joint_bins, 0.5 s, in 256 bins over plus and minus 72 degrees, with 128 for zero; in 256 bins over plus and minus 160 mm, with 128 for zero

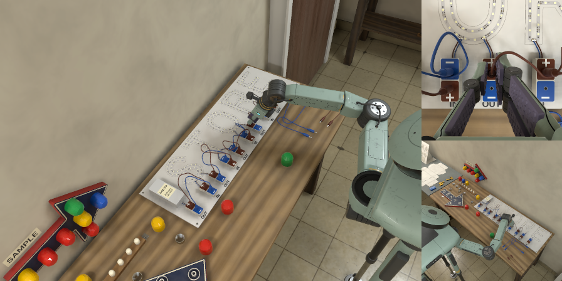R joints 79 97 -81 100 -92 74 23, 778 -243 867, 44 -1 -90, -1 -100 1, 11. Torso joints 568. Base. Camera 250 716 2102, 39 -49 -78, -84 -54 -8

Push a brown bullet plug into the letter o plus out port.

128 126 125 129 126 126 128 3 128 128 128 128
